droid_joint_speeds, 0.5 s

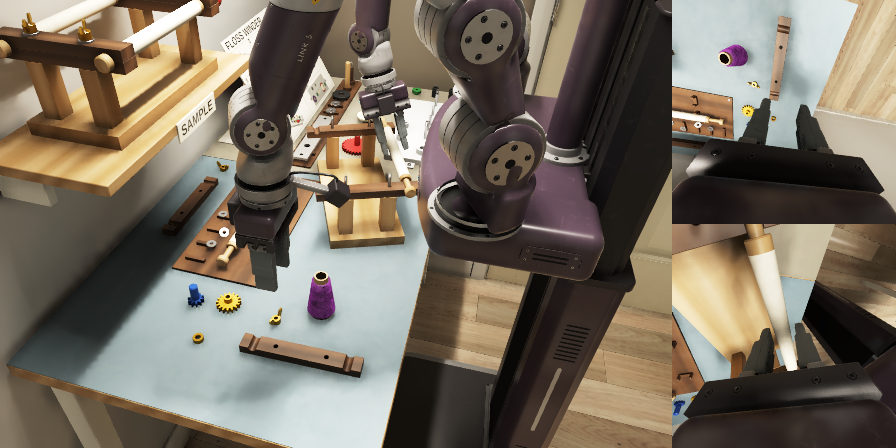R joints 3 18 26 132 18 24 -130, 227 -170 134, -32 14 -94, -90 -35 25, 32. L joints 26 21 -2 137 -1 24 -25, 313 316 200, -1 0 -100, 0 100 0, 38. Torso joints 732. Base. Camera 101 801 700, 19 -76 -63, -97 -26 1

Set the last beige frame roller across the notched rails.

[0.01, -0.10, -0.10, 0.04, -0.10, 0.15, 0.09, 0.66, 0.00, 0.00, 0.00, 0.00, 0.00, 0.00, 0.00, 0.60, 0.000, 0.000, 0.000, 0.000]
